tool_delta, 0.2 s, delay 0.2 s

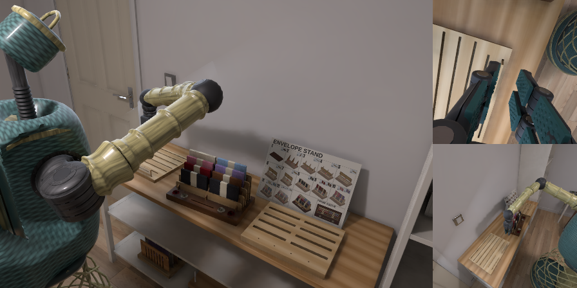R -300 738 1445, -1 100 -1, -59 -1 -81, 24. Base. Camera 1744, 1 45 89, 100 -3 0

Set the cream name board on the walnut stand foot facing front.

R432497541500499502500 B500500500
